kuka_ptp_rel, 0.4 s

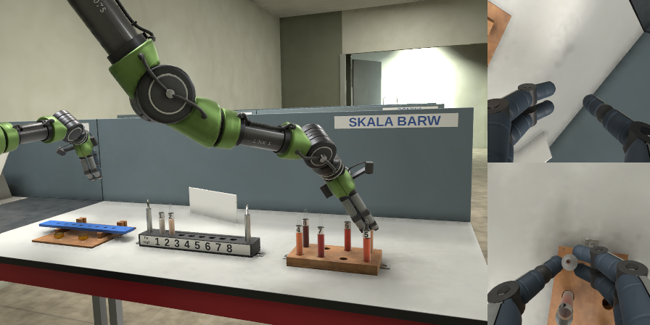R joints 18 27 50 32 -34 94, 709 -436 86, 31 -42 -85, -80 -60 0, 9, tips 0 -14 146, 12 13 147, -12 13 148. L joints 24 -16 111 -39 -34 -124, 465 442 167, 44 25 -87, 47 76 45, 30, tips 0 24 145, 12 -23 147, -12 -23 147. Torso joints 767. Base. Camera -157 -962 363, 67 73 -12, 73 -68 -4

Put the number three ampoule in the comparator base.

R: PTP_REL {A1 -0.56, A2 -3.85, A3 17.19, A4 -7.70, A5 -11.61, A6 10.16}
R: GRIP(0.0)
R: SET_thumb({thumb_x 0.0, thumb_y 6.2, thumb_z -3.3})
R: SET_index({index_x 0.0, index_y -1.9, index_z -1.8})
R: SET_middle({middle_x 0.0, middle_y -4.8, middle_z -2.4})
L: PTP_REL {A1 0.04, A2 -0.02, A3 0.02, A4 0.05, A5 0.03, A6 -0.04}
L: GRIP(30.5)
